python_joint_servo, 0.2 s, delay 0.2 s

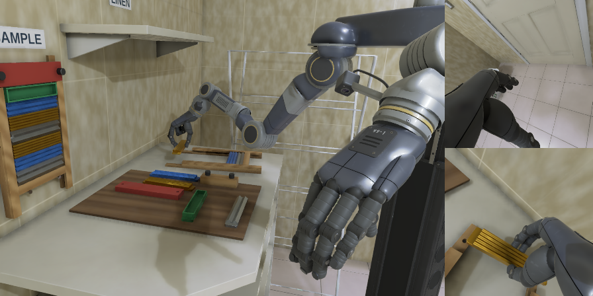R joints 69 46 16 62 14 -80 -43, 287 -735 64, 0 1 -100, 79 -62 -1, 27, tips 15 24 124, 24 66 125, 6 67 125, -10 42 56, -22 42 50. L joints 46 63 -57 106 43 -97 34, 522 217 221, 0 0 -100, -100 0 0, 96, tips 15 12 123, 21 -106 124, 4 -106 125, -13 -107 122, -28 -104 102. Torso joints 630. Base. Camera 817 430 426, -51 -81 -28, -85 52 4
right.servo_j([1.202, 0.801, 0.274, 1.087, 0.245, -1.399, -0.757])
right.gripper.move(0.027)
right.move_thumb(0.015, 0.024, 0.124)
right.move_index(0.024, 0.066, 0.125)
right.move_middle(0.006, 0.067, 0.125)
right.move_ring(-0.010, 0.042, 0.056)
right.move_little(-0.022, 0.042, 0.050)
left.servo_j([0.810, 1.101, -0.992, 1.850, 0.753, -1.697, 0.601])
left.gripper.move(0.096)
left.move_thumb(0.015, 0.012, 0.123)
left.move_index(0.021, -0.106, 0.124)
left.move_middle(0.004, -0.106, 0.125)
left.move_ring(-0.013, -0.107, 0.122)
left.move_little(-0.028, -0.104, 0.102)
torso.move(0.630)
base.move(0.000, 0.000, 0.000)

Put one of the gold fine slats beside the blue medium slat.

right.servo_j([1.202, 0.780, 0.276, 1.054, 0.251, -1.342, -0.778])
right.gripper.move(0.012)
right.move_thumb(0.017, 0.042, 0.120)
right.move_index(0.023, 0.056, 0.122)
right.move_middle(0.005, 0.059, 0.122)
right.move_ring(-0.011, 0.042, 0.056)
right.move_little(-0.021, 0.041, 0.051)
